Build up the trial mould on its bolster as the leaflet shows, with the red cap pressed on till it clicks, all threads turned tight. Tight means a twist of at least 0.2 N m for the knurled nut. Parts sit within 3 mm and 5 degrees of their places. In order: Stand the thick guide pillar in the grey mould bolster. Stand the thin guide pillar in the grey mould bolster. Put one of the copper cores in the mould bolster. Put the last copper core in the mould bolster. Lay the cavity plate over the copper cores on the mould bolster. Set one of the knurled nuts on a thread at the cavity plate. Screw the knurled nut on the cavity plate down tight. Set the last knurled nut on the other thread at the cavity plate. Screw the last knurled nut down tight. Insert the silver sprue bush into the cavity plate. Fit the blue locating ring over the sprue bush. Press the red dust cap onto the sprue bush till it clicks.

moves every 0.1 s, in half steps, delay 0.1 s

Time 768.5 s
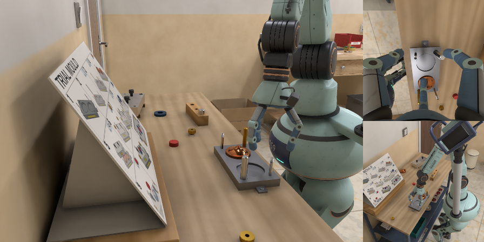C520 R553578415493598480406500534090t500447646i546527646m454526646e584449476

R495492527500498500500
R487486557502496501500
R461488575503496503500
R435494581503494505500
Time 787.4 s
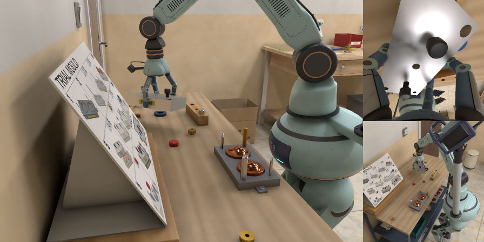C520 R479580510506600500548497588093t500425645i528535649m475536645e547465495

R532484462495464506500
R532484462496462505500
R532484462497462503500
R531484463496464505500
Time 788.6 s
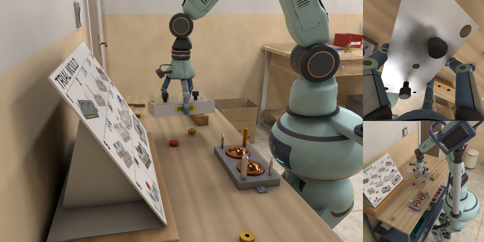C520 R499576485497600499464500593093t500425645i527535649m475536645e566454486

R531486463497464503500
R532486462497464503500
R532486462497462503500
R532486462499462504500
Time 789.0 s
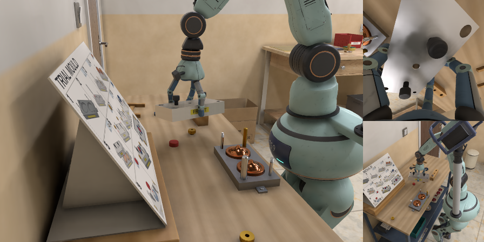C520 R506576476495600498439498579093t500425645i527535649m475536645e573452484

R535486461500464503500
R534486458500464503500
R533486460500464503500
R534486458500462503500
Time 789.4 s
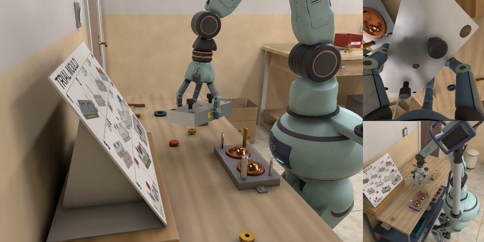C520 R513575467491600498420494559093t500425645i527535649m475536645e579450484

R536486457502462501500
R537486455502464501500
R537488455502464501500
R540488452503462503500
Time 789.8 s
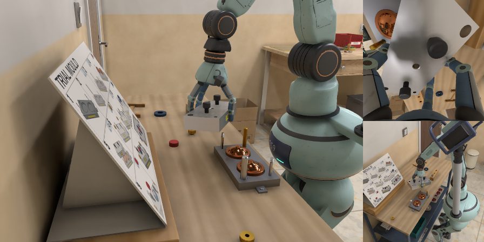C520 R520574457489599497406490534093t500425645i527535649m475536645e584448484

R542488449503464503500
R545488446503464503500
R547488443503464503500
R550490440502464501500
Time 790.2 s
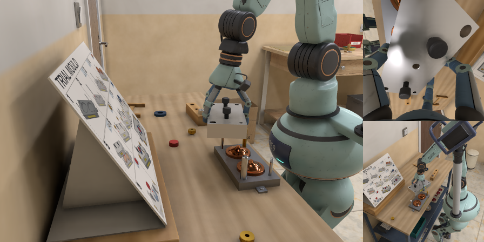C520 R529573446486599498401486505093t500425645i527535649m475536645e587448484

R549494442502466501500
R541502451503474500500
R528508466503484500500
R514502483501492498500
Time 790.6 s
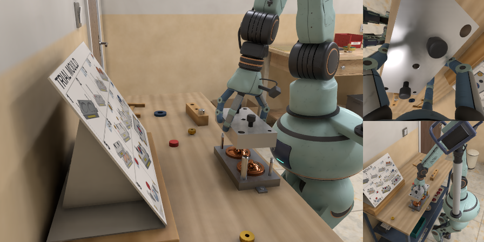C520 R538575434484599497403483483093t500425645i527535649m475536645e586448481

hold
hold
hold
R502492501500500497500
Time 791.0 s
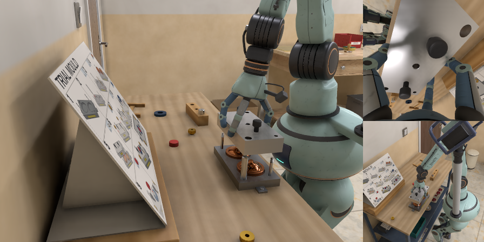C520 R539576433484599497403483481093t500425645i527535649m475536645e585448481

hold
R502494501501502496500
R500500503
R500504503500502497500
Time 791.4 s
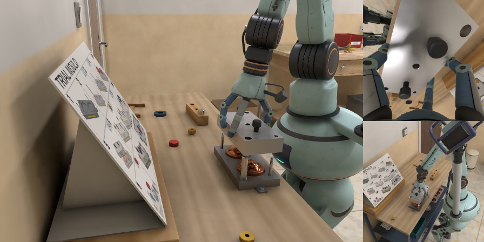C520 R539577433485599497403484481093t500425645i527535649m475536645e584449480

R500506503
R502506501
R502508501
R503512500
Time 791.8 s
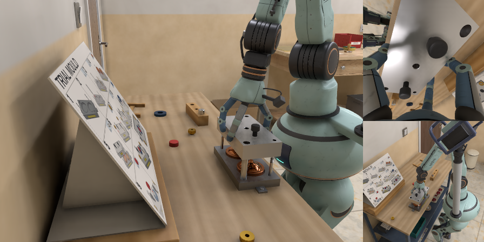C520 R539580433485599497403485482093t500425645i527535649m475536645e582449477

R502518501
R502524501
R502524501
R503522500
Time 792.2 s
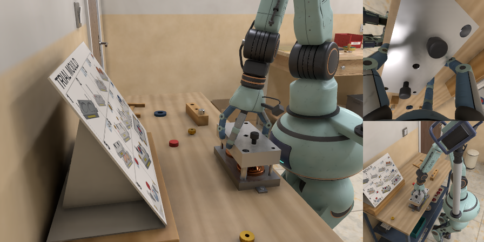C520 R539587433485599497403485482093t500425645i527535649m475536645e577451473

R503524500
R502522501
R502516501
R503506500
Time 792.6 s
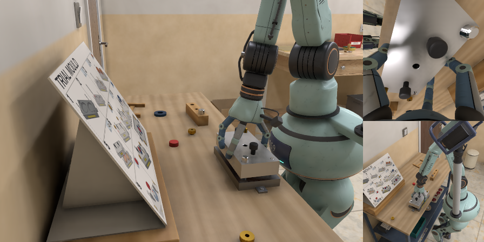C520 R539593433485599497403485482093t500425645i527535649m475536645e572454468

hold
hold
hold
hold
R503494503
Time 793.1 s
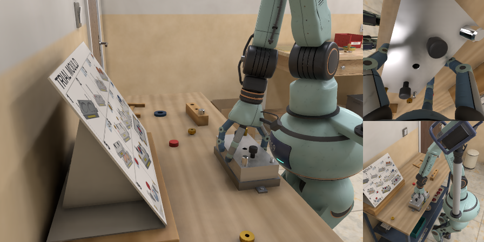C520 R539594433485599497403484482093t500425645i527535648m475536645e572454467

R503496503
R503496503
hold
hold
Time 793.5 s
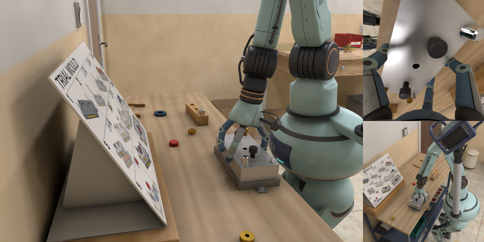C520 R539594433485599496403484482093t500425645i527535648m475536645e572454467

R502504501500500500500t500525504i486484497m514481496
Rt500499500i499500500m501500500
Rt500498500i502501500m498501500
Rt500496499i504501500m496501500
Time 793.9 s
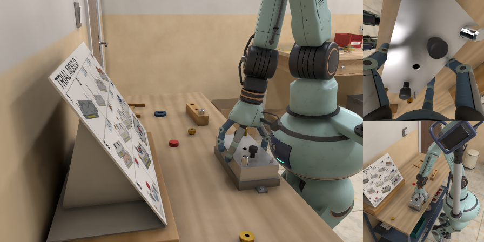C520 R539595433485599496403484482097t500422645i527537648m475539645e572454467

Rt500495500i515501499m483502501
R502502501t500490500i539506496m464506500
Rt500494501i550513492m447508496
Rt500499501i545513488m453508491
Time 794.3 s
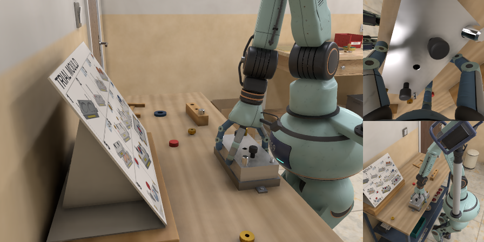C520 R539595433485599496403484482141t500412645i561543647m442544647e572455467

Rt500503502i515500497m482499498
Rt500504501i496493503m504495502
R500488500t500503501i490492506m510494505
R500468500m508496504
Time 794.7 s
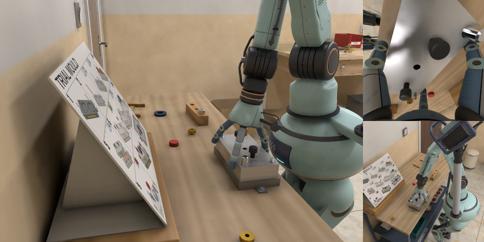C520 R539594433485599497403484482142t500417646i574543645m426543645e572454468

R500452500t500501500m505497503
R502450501m502499501
R500462500
Rm499500500
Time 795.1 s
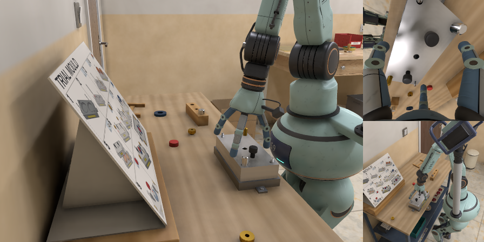C520 R539584434485599496403484482142t500418646i572542646m430541647e580450475

R500498500
hold
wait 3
R498498499
hold
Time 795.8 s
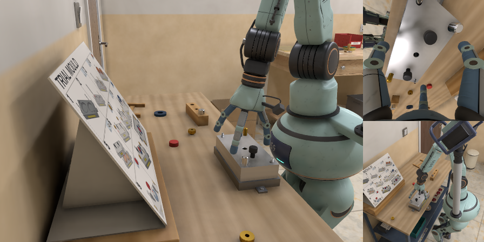C520 R539584434485599496403484482142t500418646i572542646m429541647e580450475

hold
hold
R500490500t500512500i489493500m511494499
R500480497500498500500
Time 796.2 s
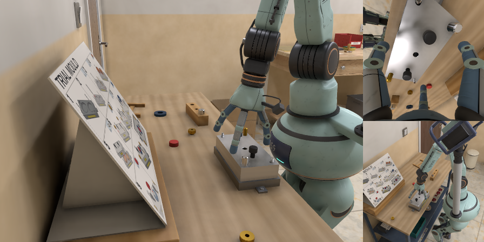C520 R539583433485599496403484482142t500421647i569540647m431539647e580450476

R500470490500494500500t500511500i490494500m509495499
R498468483498492499500t500507500i490494500m509495500
R497468469494490501500t500506500i489494500m511494500
R496474458489486501500t500505500i490494500m511494500
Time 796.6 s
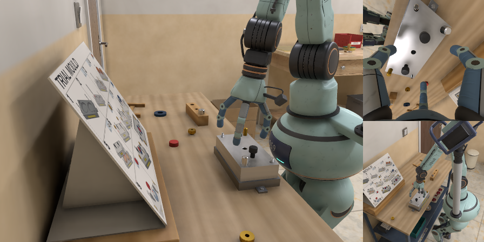C520 R539576429485599494404484477112t500434647i554531647m445532647e584449479

R496480452486484501500t500506500i490494500m510494500
R494486448485482503500t500507500i489494500m510494500
R495490446483480504500t500508500i489494500m510494500
R495494446483478504500t500509500i490494500m510494500
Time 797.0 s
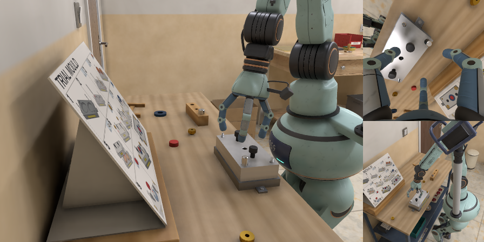C520 R538573418485597481408479466088t500442647i542524647m457525647e584449478

R495498446486478504500t500509500i490494500m510494500
R495498444489478504500t500509500i490494500m510494500
R495500444493478505500t500509500i490494500m511494500
R495502444496478505500t500511500i495497500m505497500
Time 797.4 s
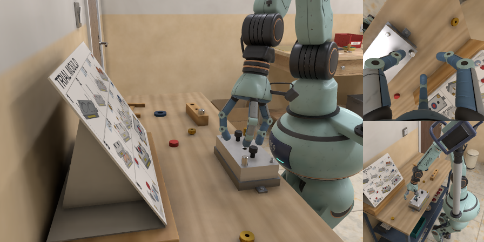C520 R537572405486595471416473453063t500453647i531518647m469518647e580450474

R495502444499478504500t500512500i496498500m505497500
R495502444499478504500t500512500i498499500
R496504442499478507500t500504499i493496498m507496498
R496506442499478507500t500514495i480489492m520489492
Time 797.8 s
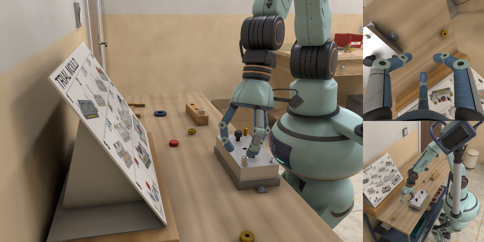C520 R536573392487594468426469440046t500466647i526515646m474515646e576453466

R493508445501478506500t500506498i494497498m506497498
R493510445502478504500t500513496i489494495m511494495
R495512444507478504500t500496502i511506504m488506504
R495514444513480503500t500495503m489506504
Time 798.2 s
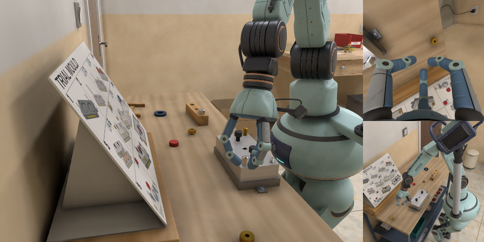C520 R534575380489595469439469427023t500476643i515509642m485509642e572458457

R495518446518482500500
R495522446523482498500
R494526448525482495500
R493532452525484495500
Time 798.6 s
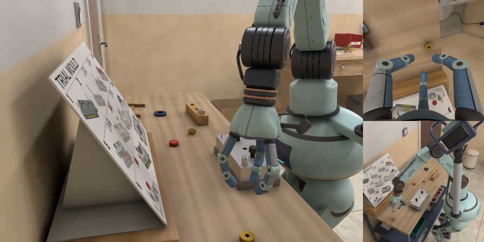C520 R533580369494599484450484415044t500470647i526515646m474515647e567467443

R496540461522484495500
R497544469519486495500
R497544479514490496500
R499540489508492496500
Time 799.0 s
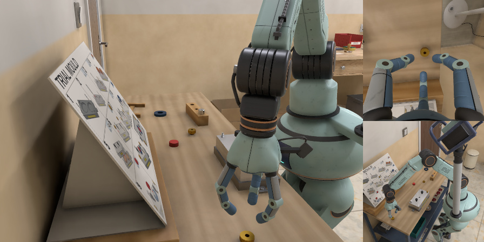C520 R533588363499600498458498409044t500470647i526515646m474515647e564477432

R501530496
R500520500
R500512500
hold
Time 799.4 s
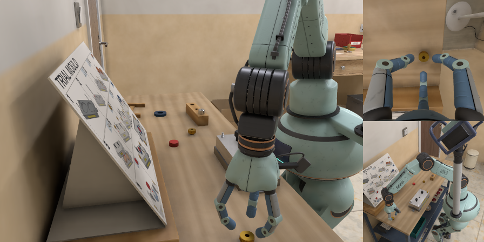C520 R533595362500600500460500408044t500470647i526515646m474515647e562483428

hold
hold
R500508500t500506500i496498500m504498500
R502520501
R502528501t500506500m504498500
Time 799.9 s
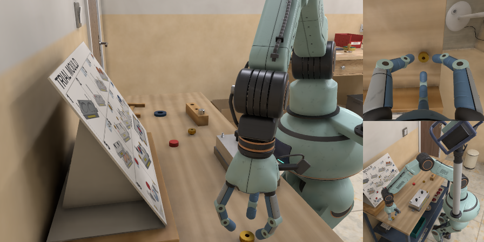C520 R533596362500600500460500408040t500472647i524514646m475514647e562483427

R501528498t500506500i496498500m504498500
R500524500t500505500i497498500m504498500
R500516500t500506500i497498500m504497500
R500508500t500506500i496498500m504497500
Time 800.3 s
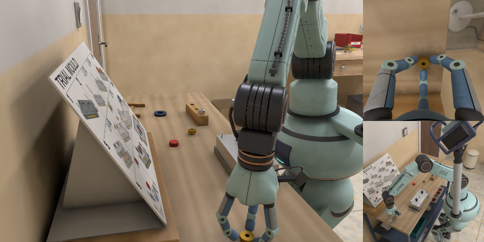C520 R533602362500600500460500408029t500479647i520512646m480512647e561486425

Rt500506500m504497500
Rt500503500i496498500m505498500
Rt500504498i496497498m505498498
Rt500512494i486491493m515492492
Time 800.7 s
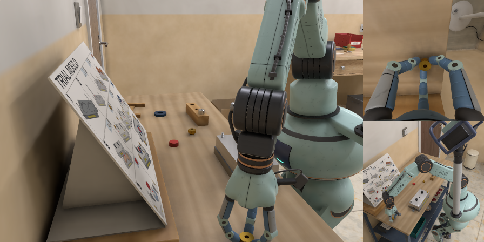C520 R533602362500600500460500408022t500484647i518511647m483510647e561486425

Rt500519489i477486485m523486484
Rt500521488i474485483m525485483
hold
R502496501497498500500m524487484
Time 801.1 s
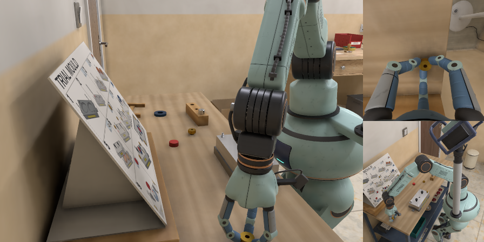C520 R533602362500600500460500408018t500486646i517511646m484508646e561486425

R504476508494494501500i475484483
R506456518489490504500
R518448541473478511500
R529446565460468516500
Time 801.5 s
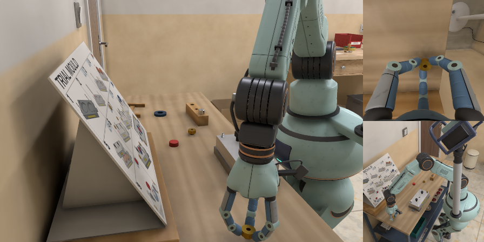C520 R534596364498600493466492406018t500486646i517511646m484508646e564475434

R536450585462460521500
R541458591475454521500m525488484
R543464593492450519500
R541468594504446517500
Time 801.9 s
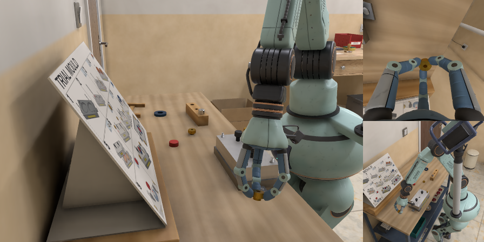C520 R542585382490594467500467406018t500486646i517510646m485508646e573458456

R541472594521446509500
R543474593536450504500
R539480587547456497500
R534488581548464493500
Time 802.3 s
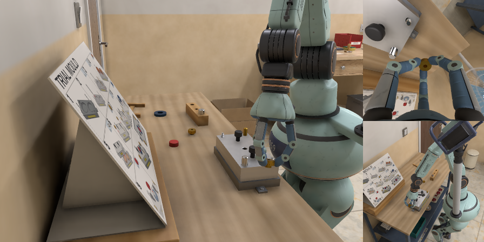C520 R551579403494598480538483409018t500486646i517510646m485509646e580452468

R527506559534476494500
R516522534517486496500
R507520516
R501508506504500498500
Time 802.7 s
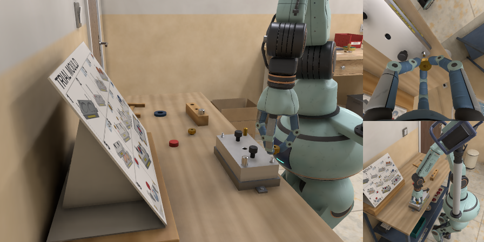C520 R557581414500600499553499415018t500486646i517510646m485509646e580452467

R500502500503500500500
hold
R500500500t500519489i474484482m525489485
R497504503503500497500
